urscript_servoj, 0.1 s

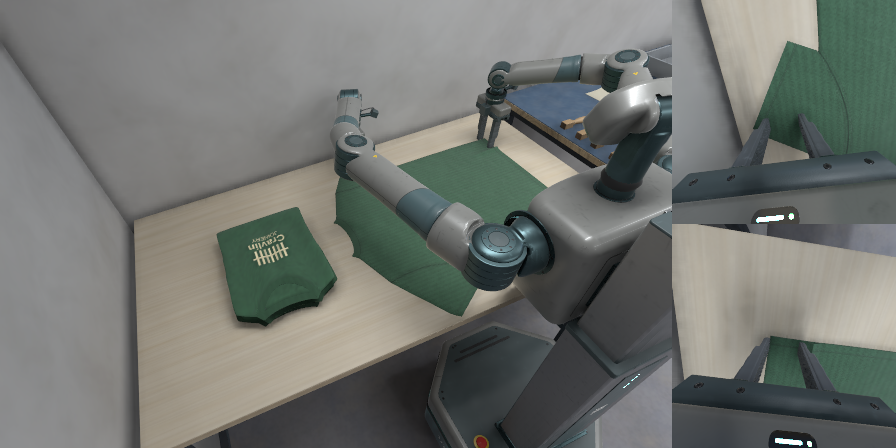R joints 102 36 -111 82 101 -78 -47, 699 -269 15, 1 0 -100, -100 1 -1, 52. L joints 93 20 -100 47 98 -86 -63, 803 238 14, 0 0 -100, -100 0 0, 53. Torso joints 560. Base. Camera -280 659 897, 67 -20 -72, -37 -93 -9
servoj([1.7847, 0.6324, -1.9416, 1.4302, 1.7707, -1.3537, -0.8196]) # right
rq_move(151) # right
servoj([1.6316, 0.3556, -1.7372, 0.8271, 1.7071, -1.4979, -1.1054]) # left
rq_move(150) # left
set_torso([0.560])
set_base([0.000, 0.000, 0.0000])

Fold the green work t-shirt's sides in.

servoj([1.7807, 0.6340, -1.9432, 1.4329, 1.7684, -1.3496, -0.8184]) # right
rq_move(157) # right
servoj([1.6276, 0.3559, -1.7378, 0.8311, 1.7058, -1.4945, -1.1104]) # left
rq_move(156) # left
